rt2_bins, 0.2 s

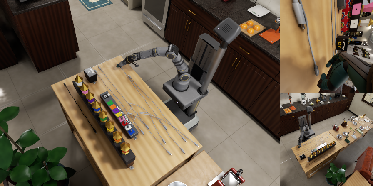R 414 -430 34, -13 -67 -74, 99 -7 -11, 13, tips 14 21 90, 14 58 92, 5 37 62. Base. Camera 1118 746 1444, -38 -47 -80, -82 57 5

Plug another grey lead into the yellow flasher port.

0 127 125 120 128 128 130 212 128 128 128 128 128 128 128 128 128 128 128 128
